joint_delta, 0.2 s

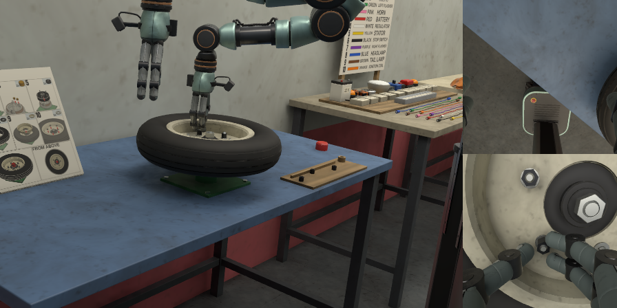R joints 26 10 56 8 -82 -83, 545 -326 147, 0 0 -100, 22 97 0, 11, tips 0 -14 146, 12 14 147, -12 13 146. L joints 49 -15 46 -10 -96 101, 638 90 314, 0 0 -100, 0 -100 0, 126, tips 0 75 145, 12 -74 147, -12 -74 147. Torso joints 939. Base. Camera 506 1303 528, -3 -96 -27, -100 1 9

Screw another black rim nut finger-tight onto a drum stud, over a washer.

R506499489500504205499t500500500i500500500m500500500 B500500500
